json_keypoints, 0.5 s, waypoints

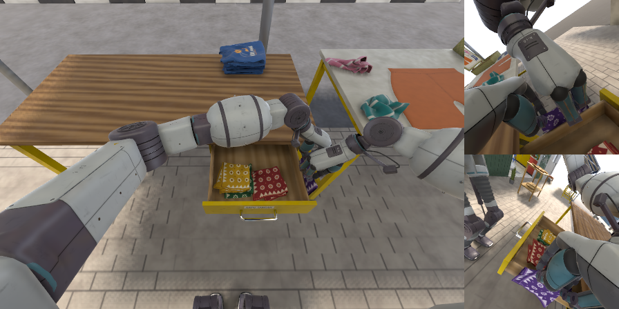R 508 -301 810, 2 -2 -100, 0 100 -2, 0, tips 22 51 151, 30 70 154, 6 69 153. L 590 -301 809, -2 -2 -100, 0 100 -2, 0, tips 23 -52 151, 29 -70 154, 6 -66 153. Base. Head 0 56. Camera 196 0 1410, 56 0 -83, 0 -100 0
{"right": {"points": [505.8, -299.4, 930.4, 508.1, -311.5, 810.6, 508.0, -291.5, 810.3], "thumb": [22.4, 50.8, 151.0], "index": [29.7, 70.4, 154.0], "middle": [6.3, 69.5, 152.8]}, "left": {"points": [592.6, -299.3, 928.6, 589.7, -291.5, 808.5, 589.6, -311.5, 808.9], "thumb": [23.1, -51.5, 150.8], "index": [29.0, -70.5, 154.0], "middle": [5.8, -66.0, 152.9]}, "base": [0.0, 0.0, 0.000], "head": [0.001, 0.976]}

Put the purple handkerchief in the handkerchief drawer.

{"right": {"points": [503.4, -194.0, 886.7, 507.0, -218.2, 768.7, 507.0, -198.3, 766.4], "thumb": [24.4, 69.5, 143.5], "index": [29.3, 54.3, 147.6], "middle": [6.6, 64.5, 150.6]}, "left": {"points": [593.4, -193.4, 884.2, 589.9, -197.7, 763.9, 589.9, -217.5, 766.3], "thumb": [24.1, -70.4, 142.8], "index": [28.8, -54.3, 147.7], "middle": [6.2, -61.9, 150.9]}, "base": [-0.1, -0.1, 0.000], "head": [0.001, 0.975]}
